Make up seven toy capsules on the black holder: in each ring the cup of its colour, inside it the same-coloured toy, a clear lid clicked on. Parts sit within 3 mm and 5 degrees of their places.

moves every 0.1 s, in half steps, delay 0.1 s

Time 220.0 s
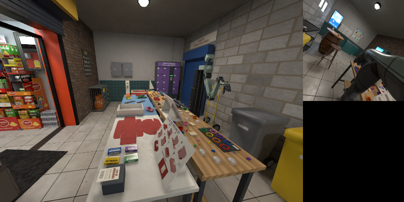C516 R755560587494591458486458411115t519487648i527625649m505626650r484626645e753601668

hold
hold
hold
hold
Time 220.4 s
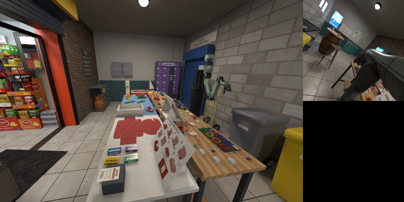C516 R756560586493591458486458410115t519487648i527625649m505626650r484626645e754601668

hold
Ri501500500m501500500r500488501
Ri502500500m502500500r500451492
Ri503500500m502500500r501430465
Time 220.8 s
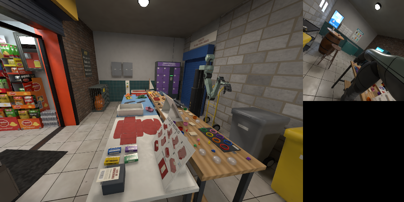C516 R756560586493591458487458410115t519487648i528625649m506626650r484608646e753602668

Rm502500500r503439438
Rr502471444
hold
hold
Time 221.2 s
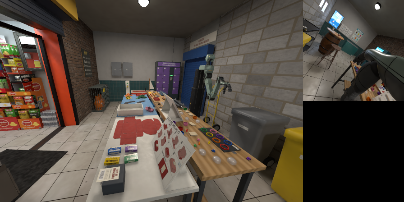C516 R755560586493591458486458410115t520487647i530625649m508626650r486548582e752602668

R497506496i500499500
R490514497503500499500t500504501i500494501m500496500
R479526497508502498500t500507501i500491501m500493500
R461542496513502498500t500510501i500489500m500490500
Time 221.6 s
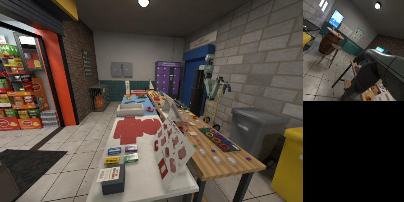C516 R753562587494592461485460409111t520491648i530619650m508622650r487548580e751602668

R447556496515504497500t500510500i500489500m500489500
R436564496519504495500t500510500i500490500m500489500
R429568499522504494500t500511500i501490500m500489500
R428572501521506496500t500511500i500489500m500489500
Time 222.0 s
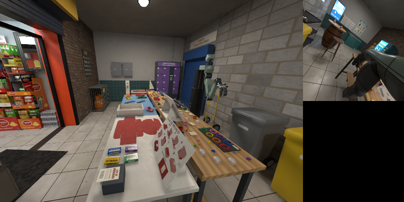C516 R741575587496596474482474405084t520504649i530605650m508608650r487548580e744604672

R432572499521506496500t500511500i500489500m500489500
R435572498521506496500t500511500i500495500m500489500
R436572496521504496500t500503500i500495500m500495500
R443566495520504497500t500503500m500496500
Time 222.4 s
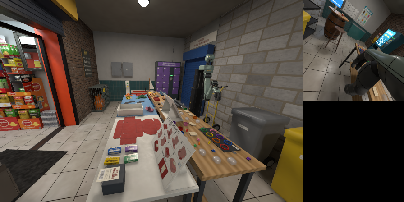C516 R726591588499599490478490403061t520516649i531596650m508596650r487548580e739605675

R452556496517504498500t500503500i500498500
R466542495512504500500t500508499i500497499m500495499r500500498
R482528495507502499500t499500500i501500500m500499500r500500499
R496514495t500502500i500499500m500499500
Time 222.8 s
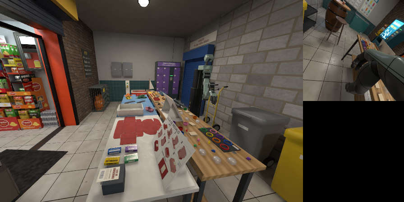C516 R717600588501600500475500403053t520520648i531592650m508592649r487548579e736604675

Rt500498500i500502500m500502500r500500501
Ri500501500
R506506494
hold
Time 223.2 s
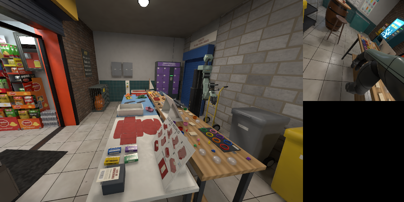C516 R718600588500600500475500403056t520519648i531594650m508594649r487548580e737604675

B504500498
B510500495
B517500491
B524500488
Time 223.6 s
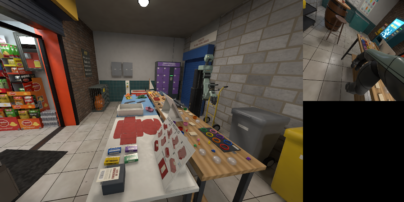C516 R716600585500600500474500403056t520518648i531594650m508594649r487548580e737605671

B531500484
B537499481
B542499478
R496504495 B547499478
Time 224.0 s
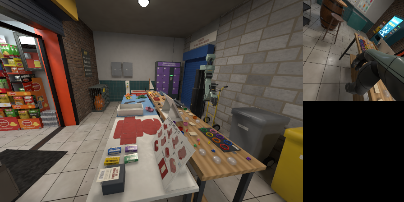C516 R711600571500600500469500405056t520518648i531594650m508594649r487548580e736605656

B552499475
B556499473
B559498471
B561498470
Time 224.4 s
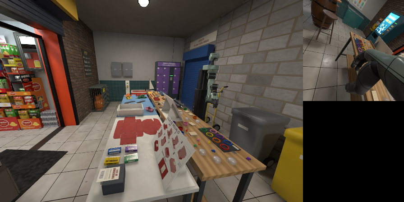C516 R700600550500600500461500408056t520518648i531594650m508594649r487548580e733605633

B562498471
R499504497 B564499473
B565498471
B562498469
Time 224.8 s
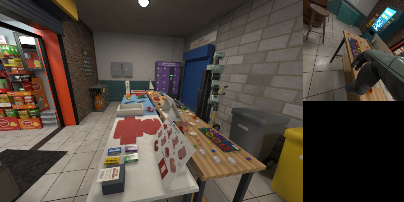C516 R687602525500600501453500412056t520518648i531594650m508594649r487548580e727605608

B559498471
B556499473
B553499474
B549499475
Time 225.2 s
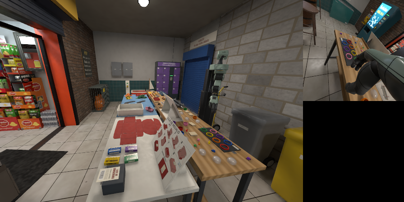C516 R673601508500600500445500416056t520518648i531594650m508594649r487548580e720605585

B544499478
B540499482
R503494520 B533499484
B526499487
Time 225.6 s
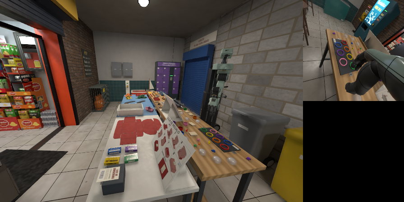C516 R661601495500600500440501420056t520518648i531594650m508594649r487548580e713605570

B519499492
B513500495
hold
R500498504
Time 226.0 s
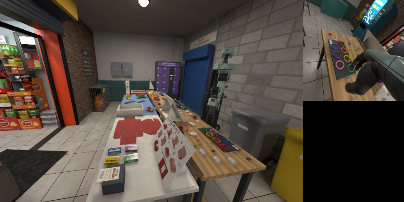C516 R658601490500600500439501421056t520518648i531594650m508594649r487548580e711605565

hold
hold
hold
hold
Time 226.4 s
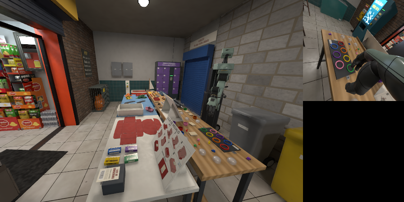C516 R658600491500600500439500421056t520518648i531594650m508594649r487548580e711605565

hold
hold
hold
hold
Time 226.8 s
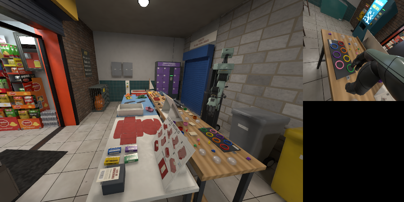C516 R658600491500600500439500421056t520518648i531594650m508594649r487548580e711605565

R484508505500502500500
R463514509500506500500
R439520514500508500500
R421526518500510500500
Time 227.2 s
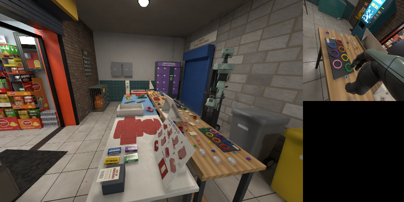C516 R650603492500600500436500423056t520518648i531594650m508594649r487548580e709605566

R407530519500514500500
R400532519499514502500
R400534519499514502500
R400534519499514502500
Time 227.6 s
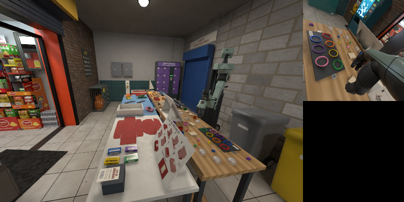C516 R629610495501600501429501430056t520518648i531594650m508594649r487548580e701602567

R399532521498514503500
R401532520498516503500
R407532519499514502500
R417528517499512502500
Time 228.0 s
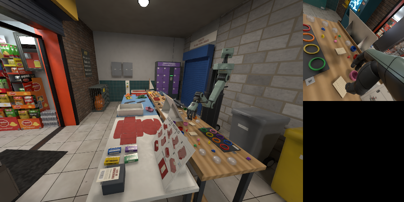C516 R607617499502600500422501438056t520518648i531594650m508594649r487548580e691597567

R439518514498510503500
R462512511
R484506505
R496500503501502503500
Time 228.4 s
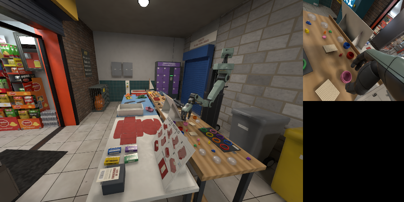C516 R597620500501600500419501441056t520518648i531594650m508594649r487548580e687594567

hold
hold
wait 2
R501502503
hold
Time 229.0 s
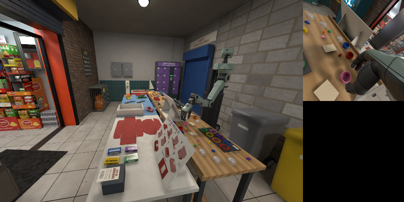C516 R597620500500600500418500442056t520518648i531594650m508594649r487548580e687594567

R500502504
hold
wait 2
R501514498
R500528496
